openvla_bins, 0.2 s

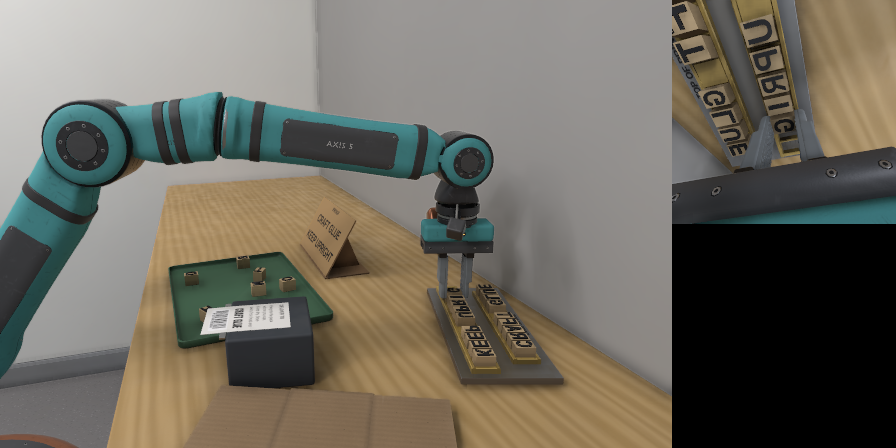R 201 112 821, 2 96 27, -100 1 3, 25. Base. Camera 1191, -2 -96 -27

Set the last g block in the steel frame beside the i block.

128 129 129 128 128 128 0 128 128 128
